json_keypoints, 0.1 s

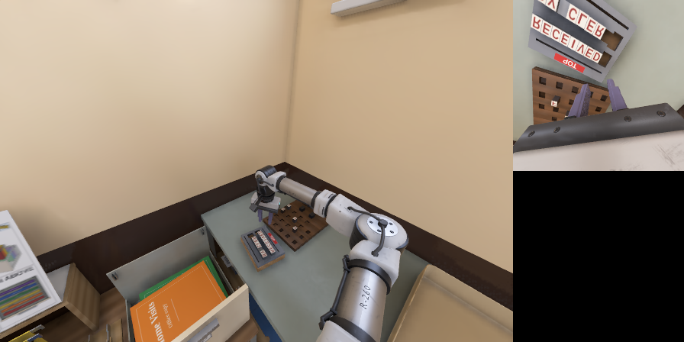R 772 185 884, 2 0 -100, 0 100 0, 32. Base. Camera 255 32 1429, 82 30 -49, 35 -94 0
{"arm": {"points": [770.3, 185.0, 1003.6, 772.3, 159.2, 883.5, 772.1, 211.2, 883.6]}, "base": [0.0, 0.0, 0.000]}

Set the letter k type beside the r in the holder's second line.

{"arm": {"points": [788.2, 180.7, 1001.6, 780.7, 156.0, 881.5, 799.5, 204.4, 881.6]}, "base": [0.1, 0.0, 0.000]}
